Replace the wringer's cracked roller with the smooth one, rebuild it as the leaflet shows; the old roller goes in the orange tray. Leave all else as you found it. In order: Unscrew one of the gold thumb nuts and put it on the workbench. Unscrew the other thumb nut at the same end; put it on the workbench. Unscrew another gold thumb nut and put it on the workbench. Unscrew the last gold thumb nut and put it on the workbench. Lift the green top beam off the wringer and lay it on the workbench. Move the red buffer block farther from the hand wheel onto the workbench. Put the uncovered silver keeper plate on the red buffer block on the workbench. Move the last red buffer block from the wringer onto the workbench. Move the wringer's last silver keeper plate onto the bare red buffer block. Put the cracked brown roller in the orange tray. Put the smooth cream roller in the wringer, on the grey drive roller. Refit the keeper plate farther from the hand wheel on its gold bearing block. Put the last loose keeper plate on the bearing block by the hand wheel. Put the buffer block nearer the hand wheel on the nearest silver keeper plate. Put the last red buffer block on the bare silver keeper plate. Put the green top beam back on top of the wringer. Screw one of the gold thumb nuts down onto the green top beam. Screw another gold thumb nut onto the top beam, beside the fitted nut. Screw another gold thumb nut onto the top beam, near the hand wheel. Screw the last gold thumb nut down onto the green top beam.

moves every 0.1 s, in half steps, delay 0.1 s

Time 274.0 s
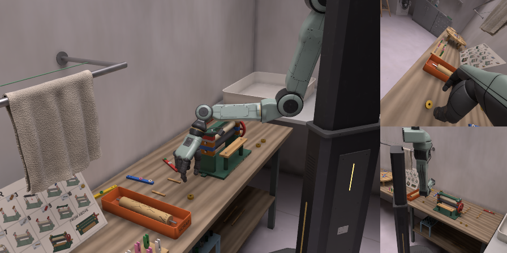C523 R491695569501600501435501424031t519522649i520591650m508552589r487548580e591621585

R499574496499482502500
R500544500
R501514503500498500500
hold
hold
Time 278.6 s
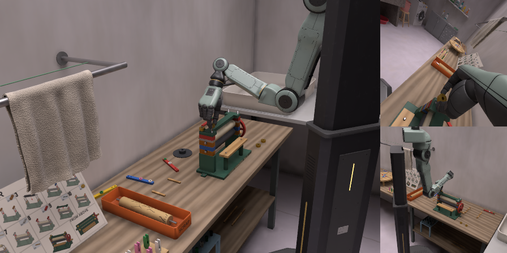C523 R518656617500600500445500416009t520536648i521575650m508554576r487552567e596622596

R501504498
R502504501
R502506501
R502506501
R501504498
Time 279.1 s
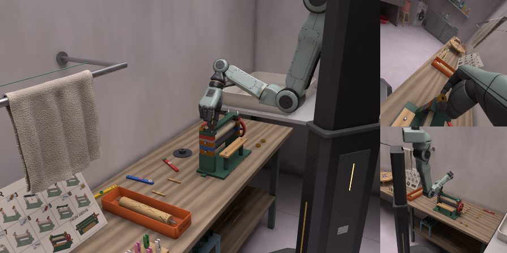C523 R518657617500600500445500416009t520536648i521575650m508554576r487552567e597622596

R499502497
R498504499
R500504500
hold
hold
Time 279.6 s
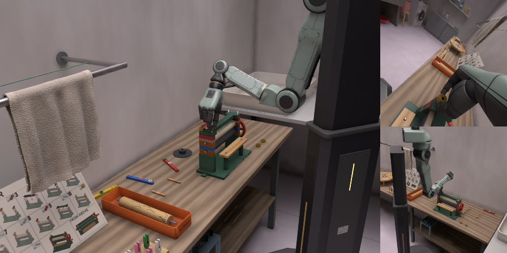C523 R518658617500600500445500416009t519536648i521575650m508554576r487552567e597622596

R500506500
R500514500
R500512500
R500508500500506500500
R501504498500534500500
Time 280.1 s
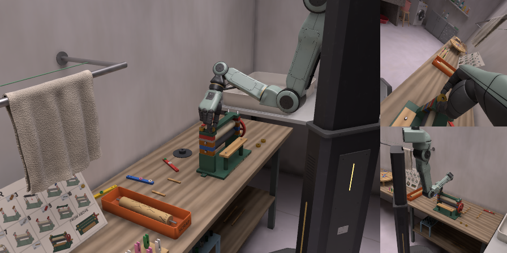C523 R518661617500600500444500417010t519536649i521575650m508554576r487552567e598622595

R501500498500558500500
R503500499500542500500
R502500501500516500500
R500500500t505515496
hold
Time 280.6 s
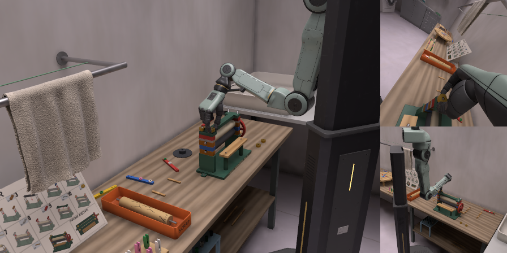C523 R518661617500600500423500436009t518536648i521575650m508554576r487552567e604623591

Rt504512497i502489497
Rt500504499i500496499
Rt499500500i500501500
Rt499499500
hold
Rt500499500i500501500
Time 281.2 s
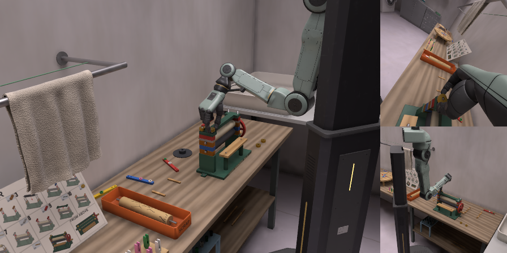C523 R518661617500600500423500436013t518534649i521578650m508554576r487552567e604623590

Rt500497500i499503500
Rt501493500i499507500m500499503r500498503
Rt501495500m500500505r500497507
Ri500503500m500500507r500497508
Rt501500500m500499505r500499507
Rm500500503r500500505
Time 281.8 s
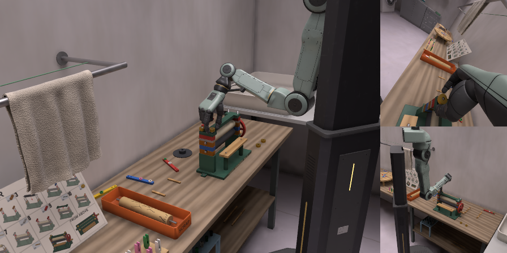C523 R518661617500600500423500436021t518528649i520584650m508553582r487549575e604623590

R501500503m500500503
R507498509r500500502
R514498520m500500503
R508498537m499500503
R503500547502500501500
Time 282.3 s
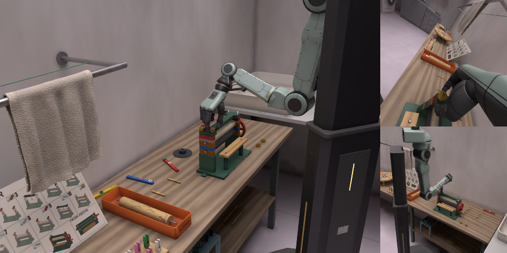C523 R519660621500600499423500436024t519528649i520590651m508553587r487549579e604623592

R518500544i500492499m500500502
R540502526i500489498
R549500492i501488498
R545500461i501490498m500500501
R516502446
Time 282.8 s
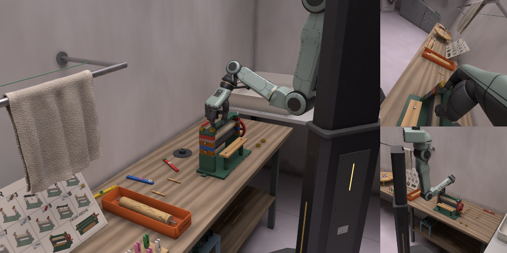C523 R527660626500600500422500437019t519528649i520580649m508552589r487549579e606624591

R482502454i499502500
R459500484i499504501
R451500513i499504501
R464500538i499504501
R482500559i498501500
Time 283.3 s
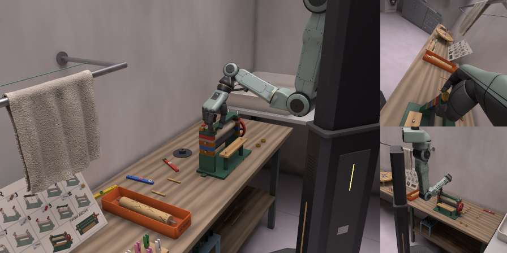C523 R520660620500600500423500436023t519529649i520590651m508552590r487549580e604623591

R516502552
R541500529i500491499
R551500492i501490499
R545500461i501491499
R516502446i500497500
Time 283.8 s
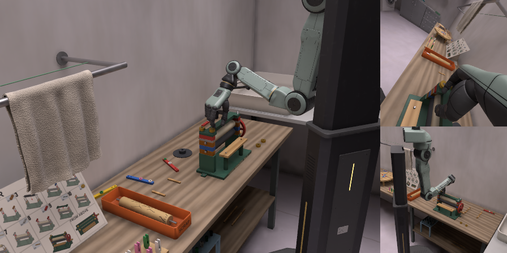C523 R526661626499600500422500437019t519528649i520581650m508552590r487549580e606624591

R484502454i499501500
R459500484i499502500
R453500513i499503500
R465498541i499505501
R484500558
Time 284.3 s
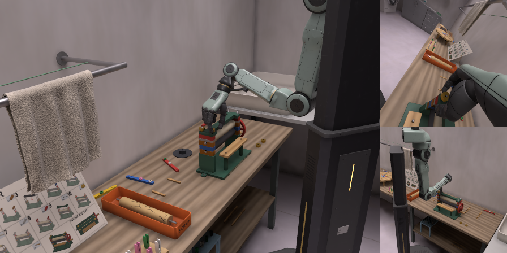C523 R520660620500600500423500436024t519529649i520590651m508552590r487549580e604623591

R517502550i499493499
R541502527i500491499
R551500492i501490499
R545500461i501491499
R516502446i500497499
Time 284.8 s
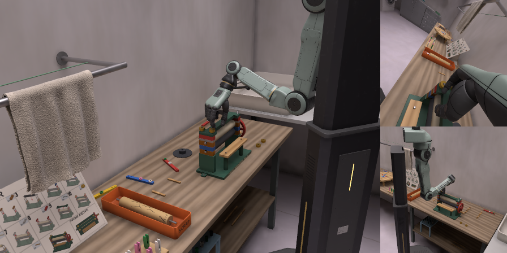C523 R527661624499600500422500437019t519528649i520580650m508552590r487549580e608624589

R484502454i499501500
R461502484i499503500
R455502514
R465498541i499505501
R484500558
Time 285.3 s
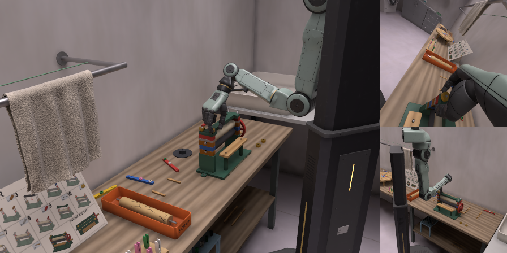C523 R521661619500600500423500436022t519529649i520588650m508552590r487549580e606624589

R517502550
R543500528i500491499
R551500492i501490499
R545500461i501490499
R516502446
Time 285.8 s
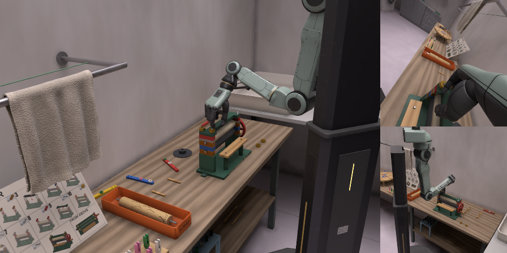C523 R526661626499600500422500437019t519528649i520580650m508552590r487549580e606624591

R484502454i499501500
R461502484i499503500
R455502514
R465498541i499504501
R484500558i498500500
